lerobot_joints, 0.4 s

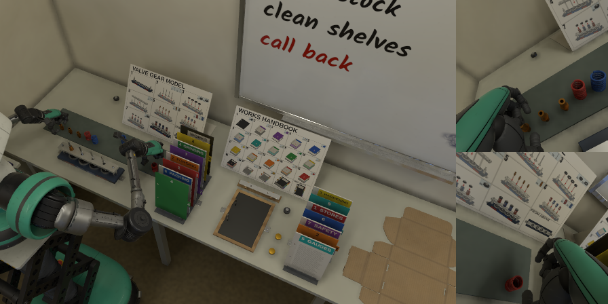R joints 36 41 -47 100 19 -73 59, 539 -202 99, 1 1 -100, 97 -23 1, 31, tips 16 15 108, 16 79 108, 7 43 74, -10 40 66, -21 39 59. L joints 11 47 -22 102 33 -51 33, 505 279 62, 4 -14 -99, -100 -4 -4, 20, tips 16 -23 107, 17 -71 108, 6 -43 74, -10 -40 66, -22 -40 58. Torso joints 297. Base. Camera -273 -937 1576, 54 25 -80, 46 -89 3
{"right_j1.pos": 35.9, "right_j2.pos": 40.7, "right_j3.pos": -47.0, "right_j4.pos": 100.4, "right_j5.pos": 18.8, "right_j6.pos": -72.9, "right_j7.pos": 59.1, "right_grip.pos": 33, "right_thumb_x.pos": 15.7, "right_thumb_y.pos": 14.8, "right_thumb_z.pos": 107.8, "right_index_x.pos": 15.7, "right_index_y.pos": 79.2, "right_index_z.pos": 107.9, "right_middle_x.pos": 6.6, "right_middle_y.pos": 43.3, "right_middle_z.pos": 74.1, "right_ring_x.pos": -9.6, "right_ring_y.pos": 40.5, "right_ring_z.pos": 65.7, "right_little_x.pos": -21.2, "right_little_y.pos": 39.0, "right_little_z.pos": 59.4, "left_j1.pos": 10.8, "left_j2.pos": 47.0, "left_j3.pos": -21.8, "left_j4.pos": 101.9, "left_j5.pos": 32.7, "left_j6.pos": -50.8, "left_j7.pos": 33.0, "left_grip.pos": 21, "left_thumb_x.pos": 16.3, "left_thumb_y.pos": -22.5, "left_thumb_z.pos": 106.6, "left_index_x.pos": 17.2, "left_index_y.pos": -71.2, "left_index_z.pos": 107.6, "left_middle_x.pos": 6.2, "left_middle_y.pos": -43.3, "left_middle_z.pos": 73.8, "left_ring_x.pos": -9.7, "left_ring_y.pos": -40.4, "left_ring_z.pos": 65.6, "left_little_x.pos": -21.7, "left_little_y.pos": -39.7, "left_little_z.pos": 57.6, "t1.pos": 297.3, "forward.pos": 0.0, "left.pos": 0.0, "turn_left.pos": 0.0}

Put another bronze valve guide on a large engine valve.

{"right_j1.pos": 35.9, "right_j2.pos": 40.7, "right_j3.pos": -47.0, "right_j4.pos": 100.4, "right_j5.pos": 18.8, "right_j6.pos": -72.8, "right_j7.pos": 59.1, "right_grip.pos": 33, "right_thumb_x.pos": 15.5, "right_thumb_y.pos": 14.8, "right_thumb_z.pos": 107.9, "right_index_x.pos": 15.2, "right_index_y.pos": 79.2, "right_index_z.pos": 107.9, "right_middle_x.pos": 6.6, "right_middle_y.pos": 43.3, "right_middle_z.pos": 74.2, "right_ring_x.pos": -9.6, "right_ring_y.pos": 40.5, "right_ring_z.pos": 65.8, "right_little_x.pos": -21.0, "right_little_y.pos": 39.0, "right_little_z.pos": 59.4, "left_j1.pos": 14.5, "left_j2.pos": 46.7, "left_j3.pos": -22.8, "left_j4.pos": 91.8, "left_j5.pos": 38.6, "left_j6.pos": -45.0, "left_j7.pos": 25.4, "left_grip.pos": 21, "left_thumb_x.pos": 17.0, "left_thumb_y.pos": -22.6, "left_thumb_z.pos": 106.3, "left_index_x.pos": 17.2, "left_index_y.pos": -71.2, "left_index_z.pos": 107.6, "left_middle_x.pos": 6.3, "left_middle_y.pos": -43.6, "left_middle_z.pos": 73.5, "left_ring_x.pos": -9.7, "left_ring_y.pos": -40.4, "left_ring_z.pos": 65.8, "left_little_x.pos": -20.9, "left_little_y.pos": -39.6, "left_little_z.pos": 59.6, "t1.pos": 297.3, "forward.pos": 0.1, "left.pos": 0.2, "turn_left.pos": 0.0}
